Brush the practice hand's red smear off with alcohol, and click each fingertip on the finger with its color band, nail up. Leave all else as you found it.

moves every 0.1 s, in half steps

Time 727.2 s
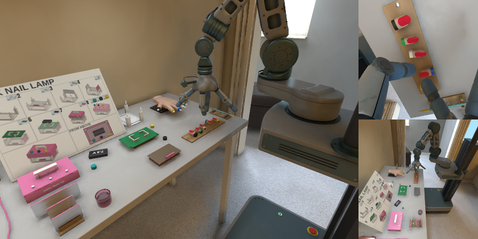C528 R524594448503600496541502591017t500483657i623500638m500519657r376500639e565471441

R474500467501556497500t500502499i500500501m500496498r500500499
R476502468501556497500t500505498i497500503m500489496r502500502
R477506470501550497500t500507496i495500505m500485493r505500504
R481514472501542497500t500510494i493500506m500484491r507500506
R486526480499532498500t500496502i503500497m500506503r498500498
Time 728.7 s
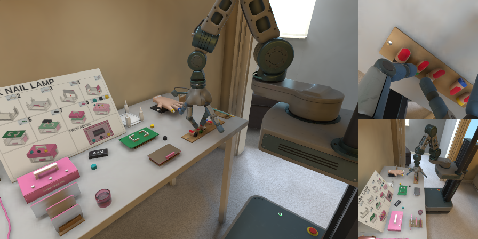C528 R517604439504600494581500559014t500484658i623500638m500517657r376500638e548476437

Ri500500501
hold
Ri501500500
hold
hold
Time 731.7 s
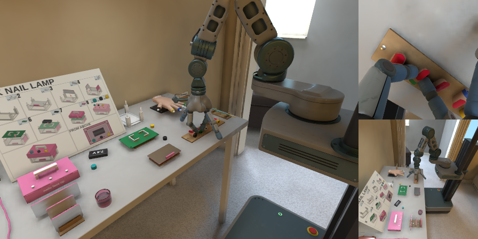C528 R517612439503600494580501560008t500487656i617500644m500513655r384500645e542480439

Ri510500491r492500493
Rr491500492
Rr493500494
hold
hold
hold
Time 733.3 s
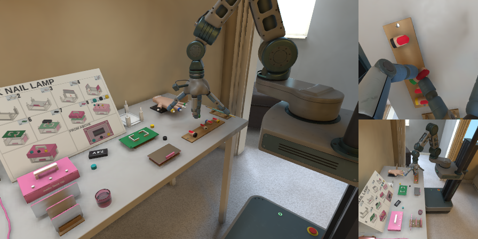C528 R515597447501600496520504598008t500486656i625500637m500513655r374500636e557474440

R496498537503392508500
R500500539502392506500
R501500540502390506500
R503500539503390505500
R506500540505390504500
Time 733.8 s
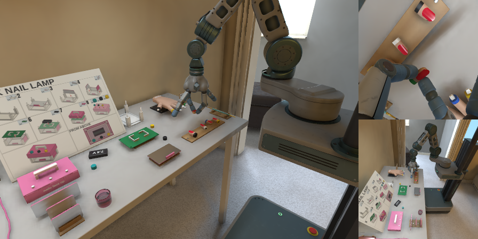C528 R515596458499600498428501570008t500486656i625500637m500513655r374500636e560475446

R508498543505390504500
R509498545505390504500
R511500548505390504500
R510500549507390503500
R510500554507390503500
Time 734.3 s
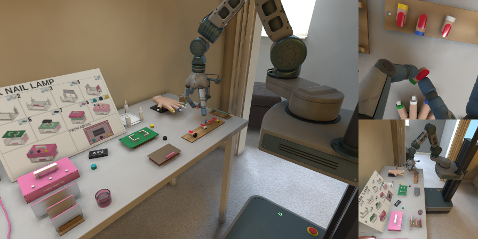C528 R518596470497600500403497476008t500486656i625500637m500513655r374500636e564477451

R510500556508392502500
R507502556508394502500
R501508550508408502500
R495514545507426500500e502522523
R486522536504452499500
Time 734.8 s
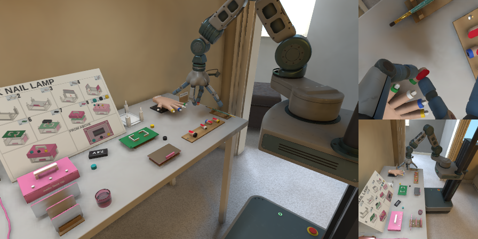C528 R518598483495600502447499415008t500486656i625500637m500513655r374500636e566481458

R479524526503474501500
R474522518503488501500
R476516512
R484508509
R487502506
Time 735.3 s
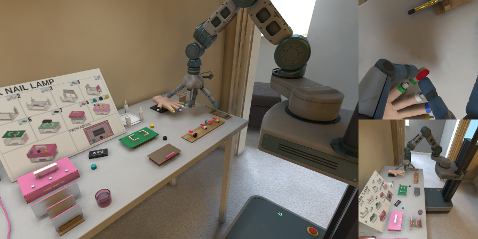C528 R513603488494600503459500409008t500486656i625500637m500513655r374500636e561486461

hold
hold
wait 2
R498500501
R497500502498502501500
R493500505
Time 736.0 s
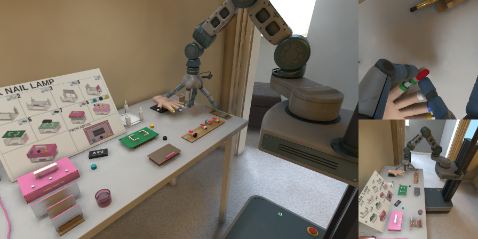C528 R512603488494600503458500409008t500486656i625500637m500513656r374500636e560486462

R492500506
R491500504
R489500505
R489500505501500502500
R487500506
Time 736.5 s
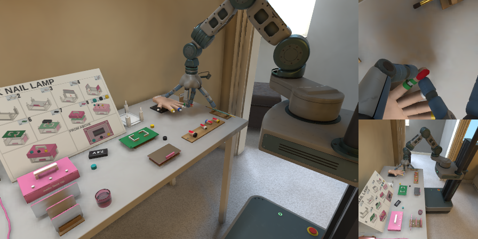C528 R510603489494600502458500409008t500486656i625500637m500514656r374500636e559487462

R487500506
hold
hold
R486500507
R480502509
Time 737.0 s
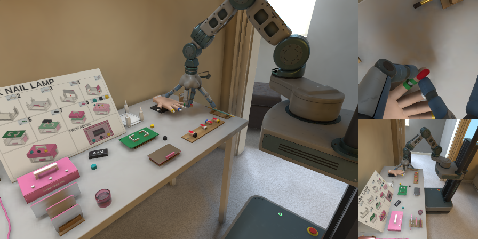C528 R510603489494600502458500409008t500486656i625500637m500513656r374500636e558488462

R478502510
R475502513
R475504513
R476504512
R486502507
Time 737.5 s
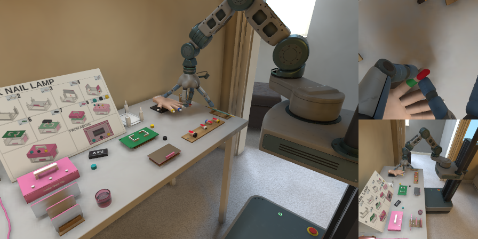C528 R508603490495600502458500409008t500486656i625500637m500514656r374500636e557488463

R492502503502500503500
R498500501
R502500499
R502500499
hold
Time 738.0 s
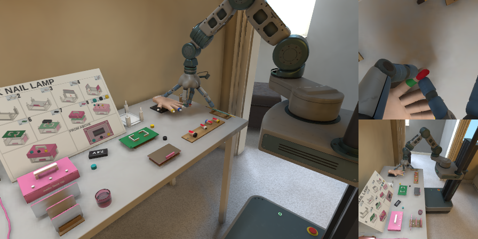C528 R508603490493600503458500409008t500486656i625500637m500513655r374500636e558487462

R502500499
hold
Rt500516492i501500499m500475484r498500498
Rt500505497m500491495r499500499
Rt500499500i501500500m500501500r500500501
Rt500497500i501500500m500503500
Ri499500500
Ri500500499
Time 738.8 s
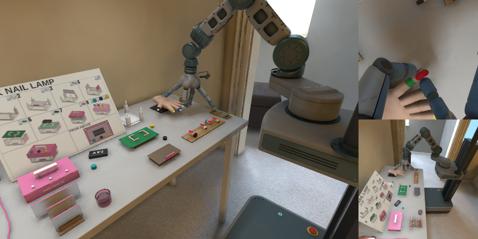C528 R509603490494600503458500409015t500483657i625500637m500516656r374500636e558487462

Ri500500499
R498494501t500499500i500500501
R500486500t500498500m500502501r501500501
R501470497t500497500m500503501
R506456491500504500500r502500502
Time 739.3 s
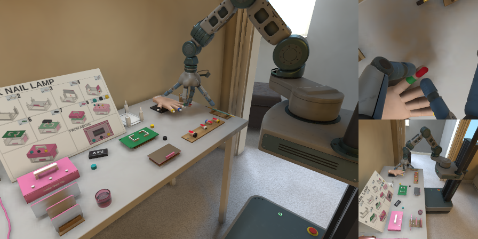C528 R509600490493600503458500409018t500481657i625500637m500518656r374500636e560486461

R520458469500512500500t500499501m500502501
R537470445499522498500m500502501
R554486416499532498500
R566500398500538500500
R570510393500538500500
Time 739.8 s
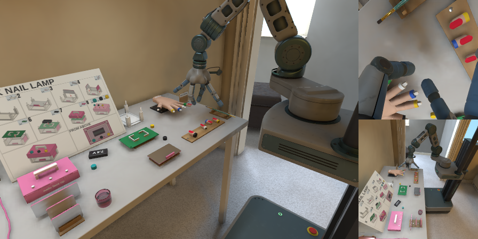C528 R520593473494600505438500421022t500480658i625500638m500520657r376500638e570476451

R564516402499536498500
R548532428499528498500
R528544456497516499500
R512544479497508499500
R503536493
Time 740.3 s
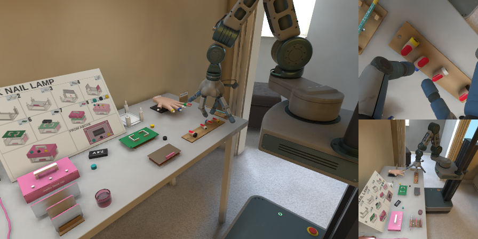C528 R531602457495600506423500436022t500480658i625500637m500520657r376500638e570475445

R499520498
hold
R500500500
hold
R500502500
R501506502
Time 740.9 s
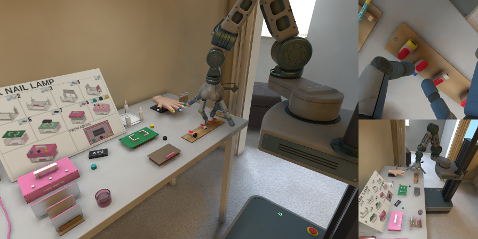C528 R531604457495600505423500436022t500480658i625500637m500521657r376500638e567476445

R501512502
R500518500
R500520500
R500520500
R500518500
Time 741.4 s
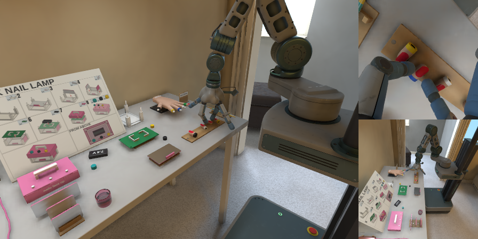C528 R531609457495600505423500436022t500480658i625500637m500520657r376500638e563478446

R500516500
R500512500
hold
Rt500499500
hold
Rt500498500
Rt500504500m500495500
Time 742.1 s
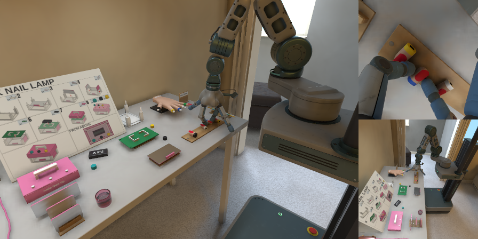C528 R531611457495600505423500436021t500480657i625500637m500520657r376500638e561480447

hold
hold
Rt500501500m500499500
Rt500512493i498500502m500481489r502500502
Rt500523485i495500505m500465475r505500505
Rt500530478i493500506m500456462r507500506
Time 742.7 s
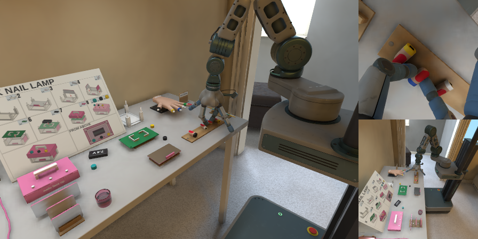C528 R531611457495600505423500436012t500485656i623500639m500516656r377500640e561480447

Rt500528480i493500506m500457463r507500506
Ri493500505r507500505
Ri493500505r507500505
Ri493500505r507500505
Rt500525484i509500492r491500492
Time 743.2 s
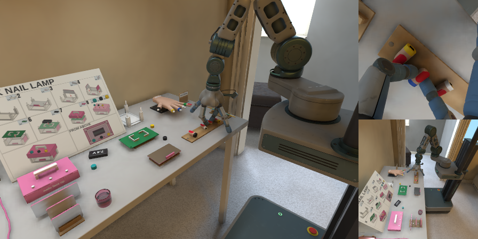C528 R531611457495600505423500436010t500486655i613500647m500515656r387500647e561480447

Ri512500490r488500490
Ri512500490
Rt500526484i507500494r493500493
hold
hold
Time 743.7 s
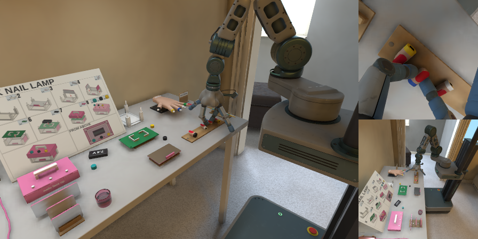C528 R531611457495600505423500436010t500485656i626500636m500515656r377500638e561480447

Rt500526483
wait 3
R500488500
R500476500
R500460500
R497450502
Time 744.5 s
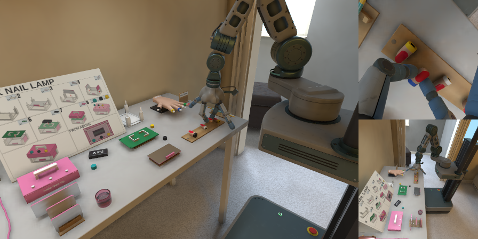C528 R531607457495600505423500436010t500485656i626500636m500515656r377500638e565477446

R482450505
R465456509
R438470519498500501500
R419486524497500502500
R416504529498500504500
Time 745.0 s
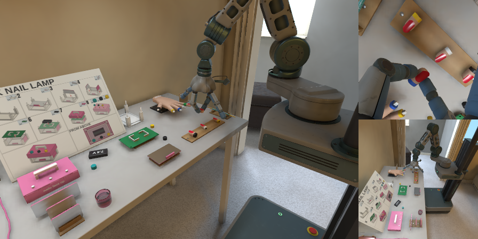C528 R519597460494600504423498436010t500485656i626500636m500515656r377500638e566476446

R424516531498500504500e449530521
R443522530e457534522
R461524527
R474520523
R482514520
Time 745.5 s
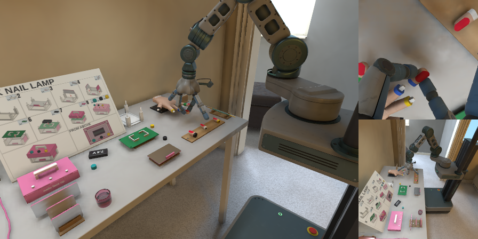C528 R505602467493600503423496437011t500485656i626500636m500515656r377500638e555483451

R489508515
R492502510
R496500505
hold
R500500500
hold
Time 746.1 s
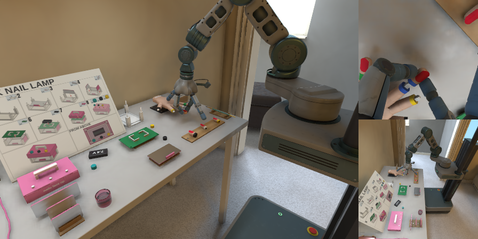C528 R503603470493600503423496437011t500485656i626500636m500515656r377500638e553484452

hold
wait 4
R499500498502502499500
R497500499503502498500
R495500503505502497500
R495502506505502497500
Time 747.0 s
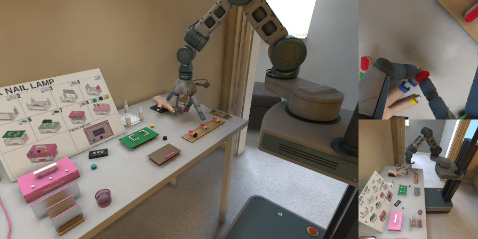C528 R502603470495600506422499438011t500485656i626500636m500515656r377500638e552485451

R494502509
R491500508
R492500510
R492500510
hold
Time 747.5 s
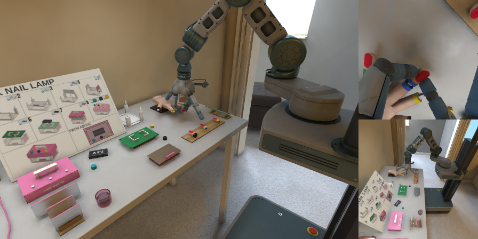C528 R501603472495600506422500438011t500485656i626500636m500515656r377500638e550485452

hold
R495502506
hold
hold
R492502510
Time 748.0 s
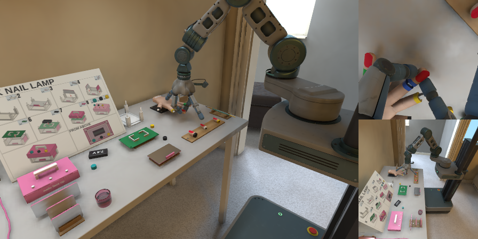C528 R501603472495600506422500438011t500485656i626500636m500515656r377500638e550486452

R489502515
R484504519
R484504519
R489504512
R493502507
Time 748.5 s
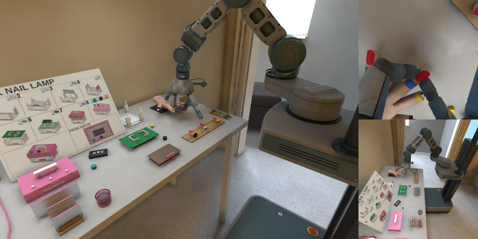C528 R500603473496600506422500438011t500485656i626500636m500515656r377500638e549486453

R498502501
R502500496
R504500495
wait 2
Rt500520488m500466475r497500498
Rt500507496m500487493r499500499
Rt500499500m500501500r501500501
